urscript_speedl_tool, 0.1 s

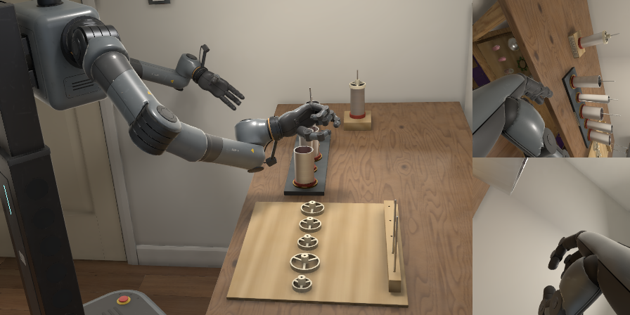R 200 609 1499, 78 1 -63, 59 -34 73, 13, tips 17 26 108, 26 67 109, 6 44 75, -13 40 66. L -87 684 2090, 28 -3 -96, -71 -68 -18, 96, tips 17 13 122, 29 -106 123, 6 -107 125, -18 -107 121. Base. Camera 821, -3 41 91, 100 8 0

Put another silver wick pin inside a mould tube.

speedl(in_tool([-0.027, -0.135, 0.193, 0.26, -0.09, 0.01]), a=5) # right
rq_move(220) # right
set_thumb([0.000, 0.000, 0.000]) # right
set_index([0.000, 0.000, 0.000]) # right
set_middle([0.000, 0.000, 0.000]) # right
set_ring([0.000, 0.000, 0.000]) # right
speedl(in_tool([0.000, 0.000, 0.000, 0.00, 0.00, 0.00]), a=5) # left
rq_move(0) # left
set_thumb([0.000, 0.000, 0.000]) # left
set_index([0.000, 0.000, 0.000]) # left
set_middle([0.000, 0.000, 0.000]) # left
set_ring([0.000, 0.000, 0.000]) # left
set_base([0.000, 0.000, 0.00])
